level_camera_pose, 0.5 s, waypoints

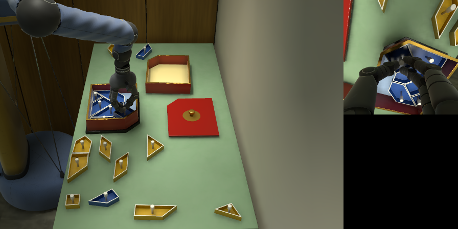R -186 1064 1388, -2 100 0, -93 -2 -37, 3, tips 0 -14 176, 15 15 179, -15 8 177. Base. Camera 1955, 1 62 78, 100 -2 0
R453766597498600500407498463003t500500500i500500500m500500500 B500500500

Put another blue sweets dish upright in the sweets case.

R453771597498600500407498463000t500503499i500495498
